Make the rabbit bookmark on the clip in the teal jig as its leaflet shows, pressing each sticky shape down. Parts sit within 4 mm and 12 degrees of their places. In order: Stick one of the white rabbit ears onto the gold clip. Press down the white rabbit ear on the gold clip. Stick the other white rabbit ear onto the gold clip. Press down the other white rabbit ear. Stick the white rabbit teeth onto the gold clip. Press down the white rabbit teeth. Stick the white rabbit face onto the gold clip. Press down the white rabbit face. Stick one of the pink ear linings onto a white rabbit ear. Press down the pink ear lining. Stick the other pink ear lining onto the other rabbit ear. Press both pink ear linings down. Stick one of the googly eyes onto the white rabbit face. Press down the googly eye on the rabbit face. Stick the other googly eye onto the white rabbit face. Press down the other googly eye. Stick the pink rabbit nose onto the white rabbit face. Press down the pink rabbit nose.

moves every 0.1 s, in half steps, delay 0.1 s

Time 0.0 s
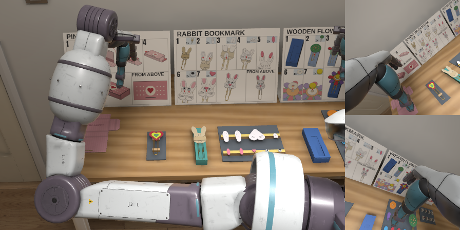C543 R639686521501600500516500599119t521486652i530630654m506630655e736664449 L461674499500600500483500401119t521514652i530370654m506370654e430697395

hold
B498502500
B493509500
B487517500
B481525500
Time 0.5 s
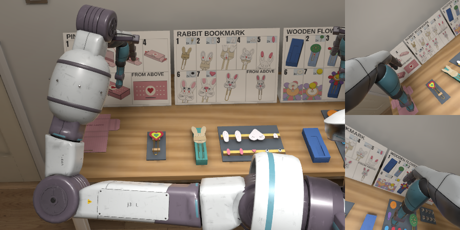C543 R637686520500600500516500599119t521486652i530630654m506630655e735664448 L460674498499600500483500401119t521514652i530370654m506370654e429697394

B477530500
B475533500
B475532500
B478528500
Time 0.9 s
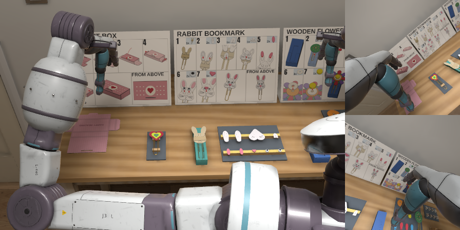C543 R622686513501600500516500599119t521486652i530630654m506630655e722664442 L445674490500600500483500401119t521514652i530370654m506370654e416697388

B483521499
B490513499
hold
hold
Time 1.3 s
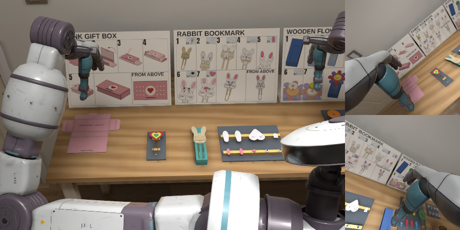C543 R613685507501600500516499599119t521486652i530630654m506630655e712664436 L436674485500600500483500401119t521514652i530370654m506370654e406697382

hold
hold
hold
hold
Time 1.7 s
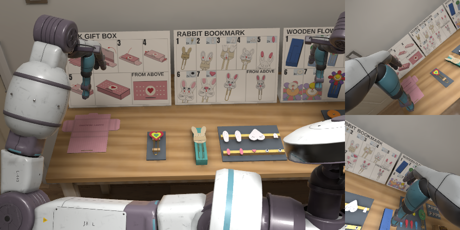C543 R615686508501600500516500599119t521486652i530630654m506630655e712664436 L438674486500600500483500401119t521514652i530370654m506370654e406697382

hold
hold
hold
hold
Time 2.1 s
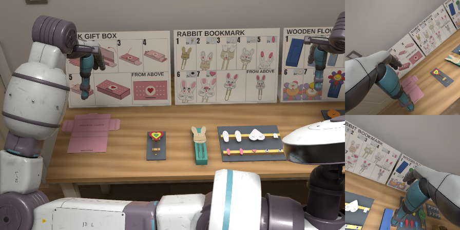C543 R615686508501600500516500599119t521486652i530630654m506630655e712664436 L437674486500600500483500401119t521514652i530370654m506370654e406697382

hold
Li499500500m500503500
Li497500500m500524497
Li494500500m501558479
Li493500499m502567450
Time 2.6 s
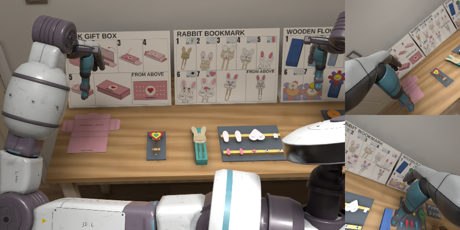C543 R614686508501600500516500599119t521486652i530630654m506630655e712664436 L437674486500600500483500401114t521514652i528371653m506387653e406697382

Lm502545446
Lm502517463
Lm501503486
Lm500501495
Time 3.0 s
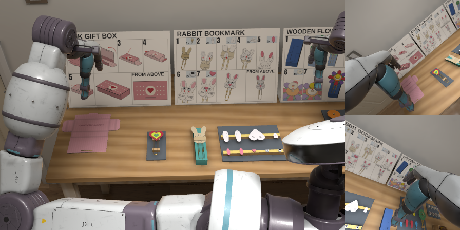C543 R614686508501600500516500599119t521486652i530630654m506630655e712664436 L437674486500600500483500401083t521514652i522374654m508445596e406697382

Li499501500
L511502502500504500500t500496501i500505500m500500499
L527506504500510500500t500493501i500507500
L550512508500516500500t500490501i500507499
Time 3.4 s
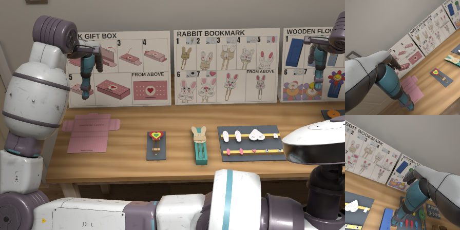C543 R614686508501600500516500599119t521486652i530630654m506630655e712664436 L439674486500600500481500402077t521511653i522381656m508446593e406697382

L568516510500522500500t500490500i500506498
L582522511500524500500t500490500i500507499
L589526513500524500500t500490500i500508500
L591532514499524498500t500489500i500510496
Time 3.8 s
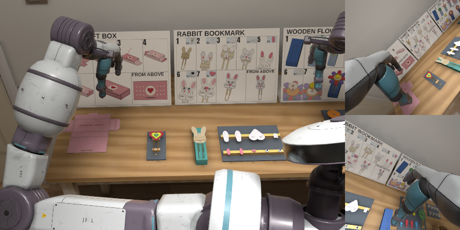C543 R614686508501600500516500599119t521486652i530630654m506630655e712664436 L453678488499600500467500406060t522498653i522390654m508446593e406695384

L591536514499526498500t500490498i501510490
L591538514501526497500t501490492i502510485
L591540514501524497500t502489484i502509485
L589540515501524497500t502490483i502509491
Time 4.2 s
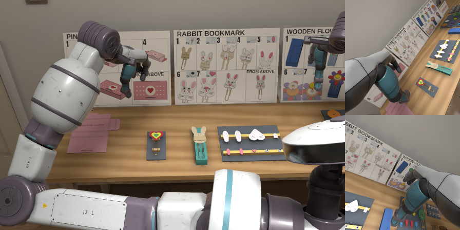C543 R614686508501600500516500599119t521486652i530630654m506630655e712664436 L471685491499600500451499413038t522484648i523405641m508446593e406692388

L589542515499524498500t501493488i502509496
L589544513499526498500t500492495
L587546514501524497500t500491498i501505500
L585548514501524497500t500492499i500504500
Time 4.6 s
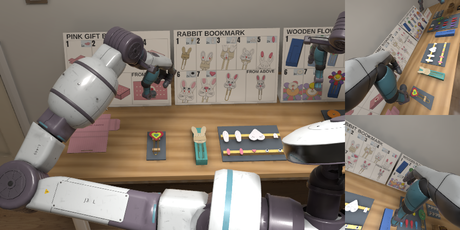C543 R614686508501600500516500599119t521486652i530630654m506630655e712664436 L489694494499600499436499423022t524473634i526415635m508446593e407686394

L584550513501524497500t500499501i500501500
L584550513501526497500t501499499i501507498m500500498
L584552513501524497500t500502500i500501500m500500501
L582554513501524497500t500498500m500500501e518470551
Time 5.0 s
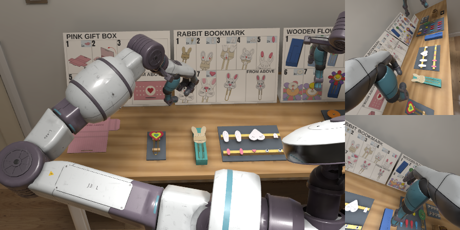C543 R614686508501600500516500599119t521486652i530630654m506630655e712664436 L506704497499600500424499435015t524468633i526420634m508446592e409679401

L582556513501524497500t500497499i500501500m500500501e522474556
L582558513499526498500t499500500i500499501
L580558512502526499500t500499500
L578560513502524499500
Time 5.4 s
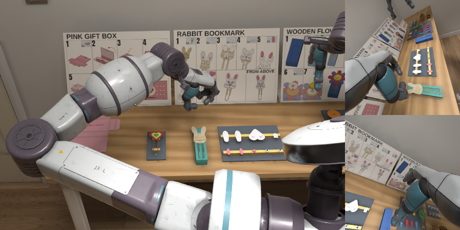C543 R614686508501600500516500599119t521486652i530630654m506630655e712664436 L523715499499600499414499449014t524467633i526420635m508446593e414672413

L577562511501524497500
L576562514501524497500t500499500
L573566512501524497500e543492571
L572568513499524498500
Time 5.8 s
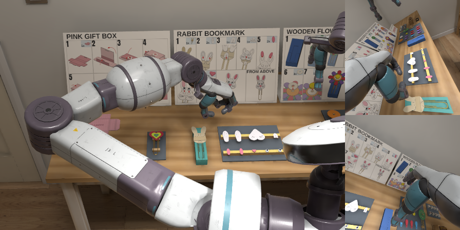C543 R614686508501600500516500599119t521486652i530630654m506630655e712664436 L539728502499600500407499465013t524466633i526419636m508446593e421666427

L569570512499524498500
L562570510502524499500
L554566507502524499500
L541556506502522499500
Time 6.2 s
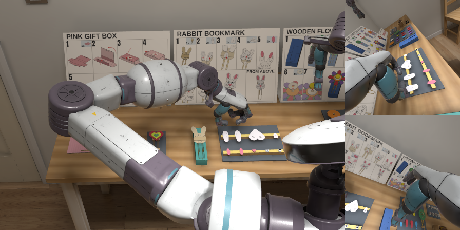C543 R614686508501600500516500599119t521486652i530630654m506630655e712664436 L552742504499600500402499481013t524465633i526419636m508446593e431665442

L527542504501518497500
L515524505501512497500
hold
L502500499
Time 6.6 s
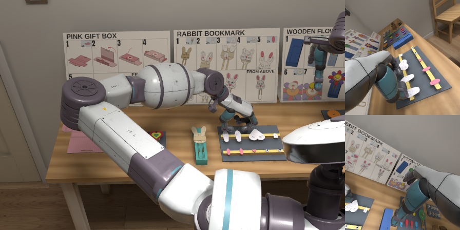C543 R614686508501600500516500599119t521486652i530630654m506630655e712664436 L557749505500600500400500492013t524465633i526419636m508446593e437668449

hold
hold
hold
L502508493
L503514486
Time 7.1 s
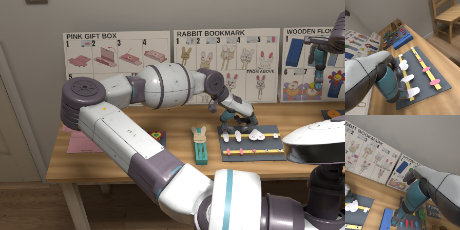C543 R614686508501600500516500599119t521486652i530630654m506630655e712664436 L557749505500600500400500492013t524465633i526419636m508446593e437668449

L502520484
L504520488
L502520493
L501514497
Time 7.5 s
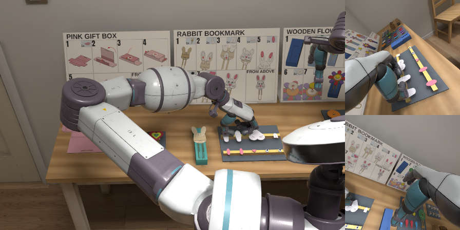C543 R614686508501600500516500599119t521486652i530630654m506630655e712664436 L558753502500600500400500492013t524465633i526419636m508446593e437669449

hold
L500504500
Lt500499500i500501500
Lt500496500i500505500
hold
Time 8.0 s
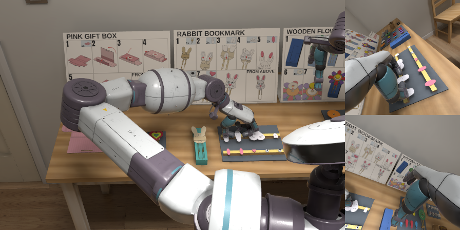C543 R614686508501600500516500599119t521486652i530630654m506630655e712664436 L558754502501600500400501492012t524465633i526419635m508446593e437669450

Lt500496500i500504500
Li500504500
Li500504500
Lt500498500i500499500
Lt500500499i500501499m500500499
